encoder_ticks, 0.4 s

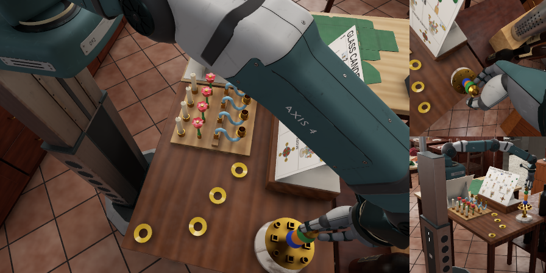R joints 23 80 37 62 -35, 645 -253 295, -59 -12 -80, 78 16 -60, 41, tips 15 19 124, 22 75 125, 4 75 125. Torso joints 936. Base. Camera 476 -380 799, -15 50 -86, 98 21 -5
2308,2961,2471,2758,1654,41,15,19,124,22,75,125,4,75,125,936,0,0,2048

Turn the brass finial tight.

2280,2891,2615,2685,1100,41,15,19,124,22,75,125,4,74,125,936,0,0,2048
